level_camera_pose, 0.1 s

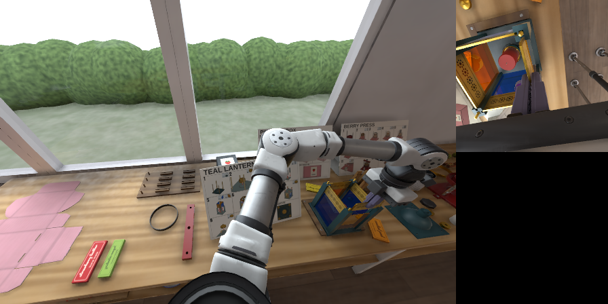R 487 470 297, 0 100 0, 12 0 -99, 2. Base. Head -7 39. Camera 674, 0 63 78, 100 0 0
R622617324500600500512500401002 B500500500 E500500

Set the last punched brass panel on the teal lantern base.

R622618324500600500512500401000 E499500
